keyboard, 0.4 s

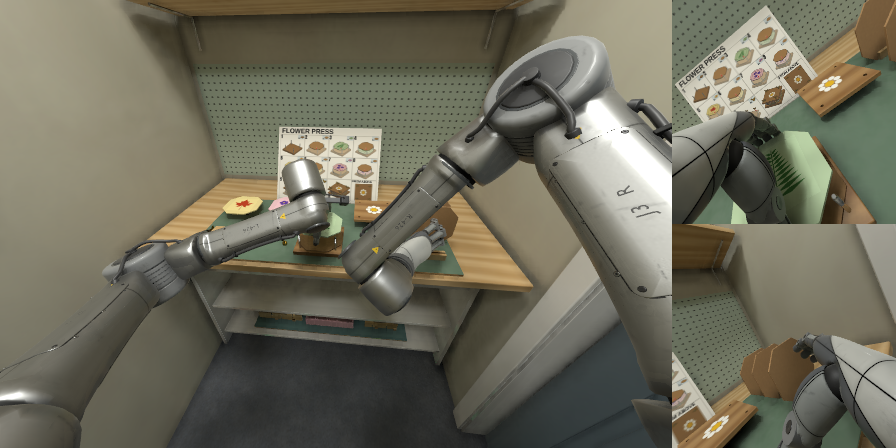R 175 364 495, -8 36 93, 95 -26 18, 104, tips 6 -38 116, 25 140 115, 7 139 116, -11 140 111. L -39 382 556, 1 100 9, -9 9 -99, 104, tips 7 21 128, 25 -124 128, 7 -124 128, -11 -127 123. Base. Head 1 34. Camera 455, 0 56 83, 100 0 0

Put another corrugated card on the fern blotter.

R> d56 f4 w19 i10 e10 j9
